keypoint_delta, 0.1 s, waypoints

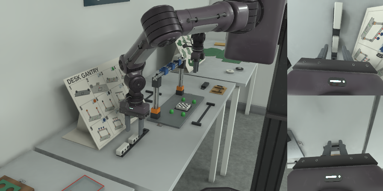R 337 527 1681, 0 100 0, 46 0 89, 24. L -27 562 979, 0 100 1, -88 0 47, 46. Base. Camera 1399, 1 39 92, 100 -2 0

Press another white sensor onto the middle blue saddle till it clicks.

R500499500500501500500501500 L500506500 B500500500
